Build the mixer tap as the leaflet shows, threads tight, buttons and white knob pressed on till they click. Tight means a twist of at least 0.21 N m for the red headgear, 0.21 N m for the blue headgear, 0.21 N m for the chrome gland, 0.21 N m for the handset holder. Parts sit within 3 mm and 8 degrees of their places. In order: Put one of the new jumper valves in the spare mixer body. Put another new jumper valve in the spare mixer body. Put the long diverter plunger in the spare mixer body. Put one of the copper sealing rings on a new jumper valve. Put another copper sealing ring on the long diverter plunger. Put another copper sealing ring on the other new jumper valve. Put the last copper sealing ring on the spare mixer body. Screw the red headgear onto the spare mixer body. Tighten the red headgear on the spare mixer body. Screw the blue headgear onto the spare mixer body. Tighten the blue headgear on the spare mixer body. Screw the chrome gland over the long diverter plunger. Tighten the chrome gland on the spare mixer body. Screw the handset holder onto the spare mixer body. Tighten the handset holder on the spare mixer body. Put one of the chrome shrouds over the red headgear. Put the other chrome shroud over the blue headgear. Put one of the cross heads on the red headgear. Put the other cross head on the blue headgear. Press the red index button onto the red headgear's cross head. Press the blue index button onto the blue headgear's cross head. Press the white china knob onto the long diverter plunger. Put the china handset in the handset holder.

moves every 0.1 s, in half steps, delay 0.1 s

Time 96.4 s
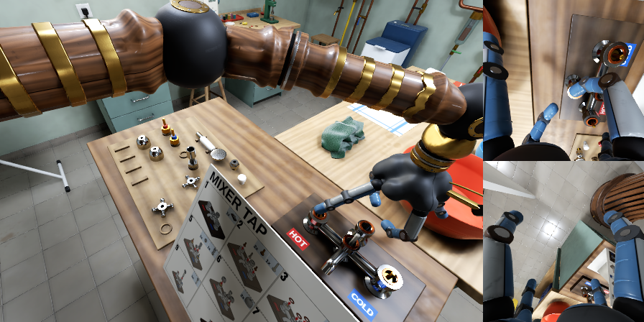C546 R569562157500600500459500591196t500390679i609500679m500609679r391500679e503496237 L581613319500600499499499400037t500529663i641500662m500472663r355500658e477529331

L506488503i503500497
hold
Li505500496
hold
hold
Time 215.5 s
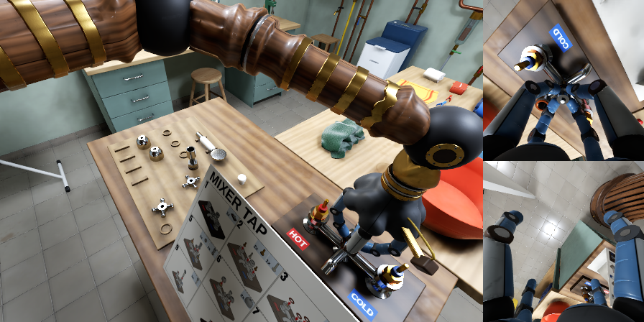C546 R569562157500600500459500591196t500390679i609500679m500609679r391500679e503497237 L562616305500600499424500435025t500521678i521500678m500476678r477499678e466522342

L497502499502592499500t499492496r508501496
L498502501500592500500t499491496
L498502501500592500500t499492496
L497502499500572500500t499492496
L497502499500534500500t499491496
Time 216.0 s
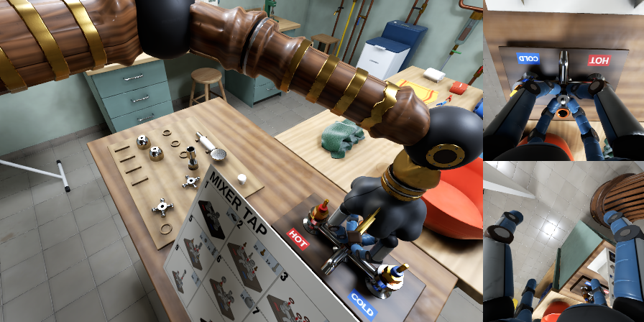C546 R569562157500600500459500591196t500390679i609500679m500609679r391500679e503497237 L562616305500600500401500516025t500521678i521500678m500476678r477499678e466523342

Lt499492496
Lt499492496
Lt499492496
Lt499492496
Lt499492496
L499498498t499492496
Lt499492496
Lt499492496r509501496
Lt499492496
Lt499492496m503516492
Lt499492496
Lt499492495
Lt499492495
Lt499494497i490498495m502511494r506501497
L499500498500498500500t500498500i497499499m501503499r502500500
L499502498500488500500t500501500i501500500m500499500r499500500
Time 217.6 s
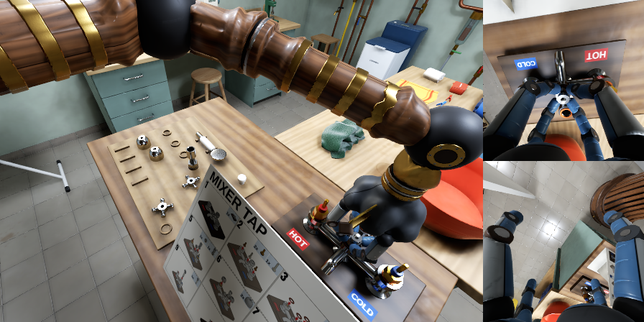C546 R569562157500600500459500591196t500390679i609500679m500609679r391500679e503497237 L562616305500600500403500524026t500521677i521500678m500476678r477499678e466523342

L499502498500454500500t500501500i501500500m500499500r499500500
L499502498500422500500t500502500i502499500m500498500r498500500
L499500498500412500500t500502500i502499500m500497500r498501500
L497500499500410500500t500504500i503499499m500496500r496501499
L497498499500410500500t500503500i502499499m500498500
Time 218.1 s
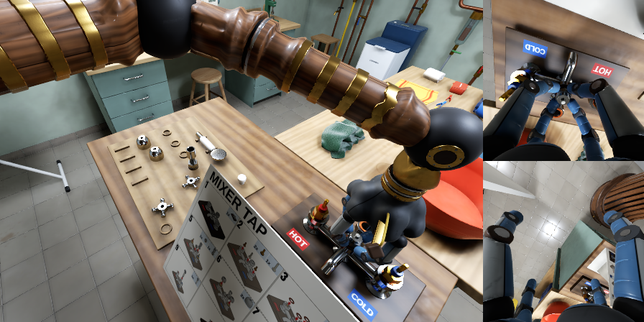C546 R569562157500600500459500591196t500390679i609500679m500609679r391500679e503497237 L562616305500600500403500474031t500524678i525501679m500474678r474499679e466523342

L498496497502410499500r499500500
L498496497502410499500t500501500i503500500r499500501
L499498498500410500500t500502500m500499500
L499498498500410500500
L499498498500410500500
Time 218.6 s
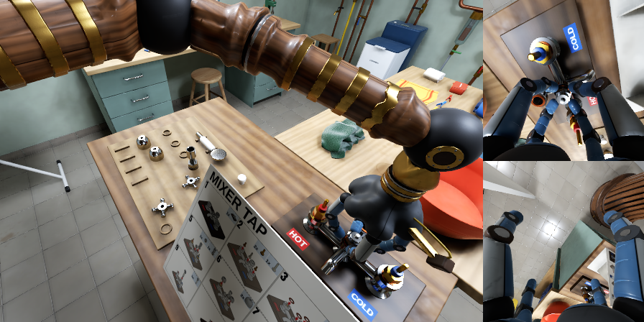C546 R569562157500600500459500591196t500390679i609500679m500609679r391500679e503497237 L562616305500600500459500409036t500528678i528500678m500472678r471500679e466521342

L499498498500410500500
L498498497500410500500
L498498497500410500500
L498498497500410500500
L499498498502410499500
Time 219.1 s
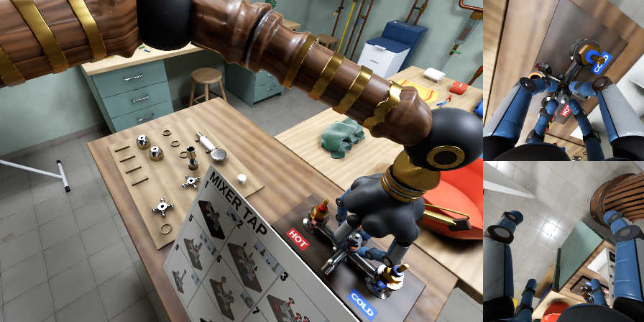C546 R569562157500600500459500591196t500390679i609500679m500609679r391500679e503497237 L562616305500600500545500411038t500529678i529500678m500471678r471500679e467520341

L499498498502410499500
L499498498500410500500
L498498497500410500500
L498498497500410500500e507488491
L497498499500410500500
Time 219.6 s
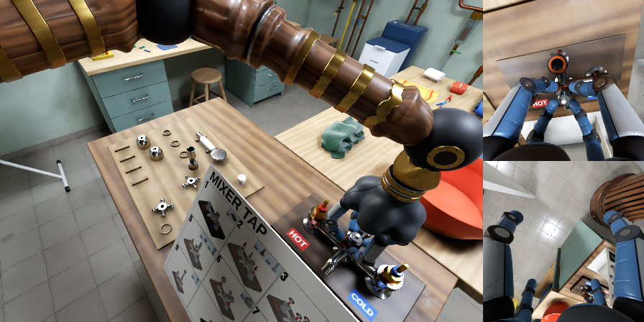C546 R569562157500600500459500591196t500390679i609500679m500609679r391500679e503497237 L562617305500600500598500478038t500529678i529500678m500471678r471500679e467517340

L497496499500410500500
L499496498500410500500
L499498498500408500500
L499498498500406500500
L499498498500406500500
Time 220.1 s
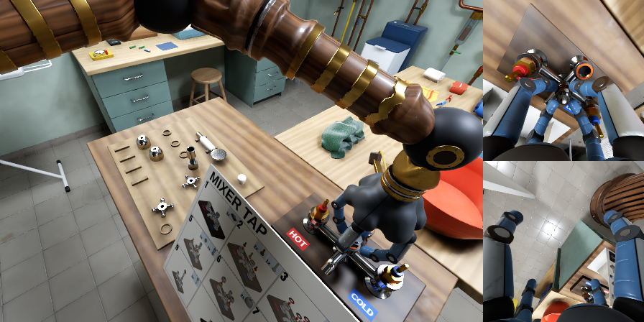C546 R569562157500600500459500591196t500390679i609500679m500609679r391500679e503497237 L562616305500600500584500554038t500529678i529500678m500471678r471500679e468513339

L498498497500406500500
L498498497500406500500
L499498498501406502500
L499498498501404502500
L498498497500404500500
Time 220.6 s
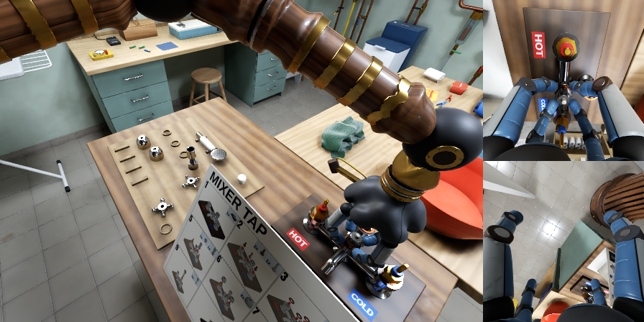C546 R569562157500600500459500591196t500390679i609500679m500609679r391500679e503497237 L562616305500600500498500600038t500529678i529500678m500471678r471500679e469509338

L499498498500406500500e511486487
L497498499500406500500e514474480
L499496498500432500500
L498496497500472500500
hold
